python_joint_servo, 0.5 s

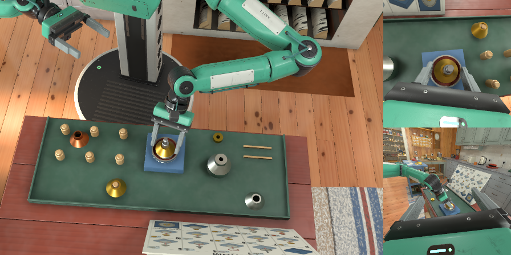R joints 78 45 -75 144 26 -32 -132, 408 39 317, 35 93 -7, 91 -32 25, 110. L joints 58 67 -67 131 -134 73 60, 537 281 78, 58 -6 -81, -10 -99 1, 64. Torso joints 564. Base. Camera 1094 403 1233, -48 -5 -88, -22 97 7
right.servo_j([1.355, 0.786, -1.312, 2.511, 0.448, -0.554, -2.311])
right.gripper.move(0.110)
left.servo_j([1.004, 1.166, -1.169, 2.293, -2.341, 1.273, 1.044])
left.gripper.move(0.064)
torso.move(0.564)
base.move(0.000, 0.000, 0.000)

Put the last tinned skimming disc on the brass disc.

right.servo_j([1.356, 0.785, -1.312, 2.511, 0.448, -0.555, -2.311])
left.servo_j([1.133, 1.184, -1.079, 2.288, -2.195, 1.456, 1.010])
